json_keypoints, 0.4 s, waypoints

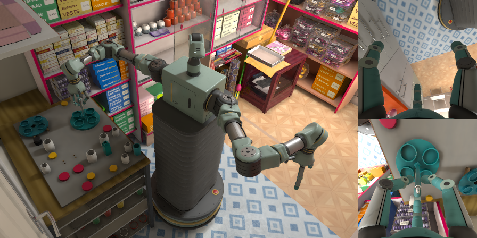R 361 -546 159, 0 0 -100, 67 -74 0, 20, tips 0 -18 146, 15 9 146, -16 9 146. L 49 607 244, 0 0 -100, 0 -100 0, 142, tips 0 82 147, 71 -41 147, -71 -41 147. Base. Camera 949 682 1270, -55 -45 -70, -66 76 3
{"right": {"points": [361.6, -546.3, 279.3, 348.0, -531.6, 159.3, 374.8, -561.0, 159.3], "thumb": [0.0, -18.0, 145.9], "index": [15.2, 9.2, 145.6], "middle": [-15.5, 8.9, 145.8]}, "left": {"points": [49.7, 607.1, 364.3, 49.4, 525.9, 244.3, 49.4, 688.0, 244.2], "thumb": [0.0, 82.0, 146.6], "index": [71.1, -41.1, 146.5], "middle": [-71.1, -41.1, 146.5]}, "base": [0.0, 0.0, 0.000]}

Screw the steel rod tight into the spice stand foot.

{"right": {"points": [361.8, -546.5, 279.1, 339.9, -550.6, 159.2, 382.9, -542.6, 159.1], "thumb": [0.0, -20.1, 146.9], "index": [17.0, 10.0, 146.6], "middle": [-16.5, 9.9, 146.8]}, "left": {"points": [49.6, 607.2, 364.2, 49.5, 525.9, 244.3, 49.5, 688.0, 244.1]}, "base": [-0.1, -0.1, 0.000]}
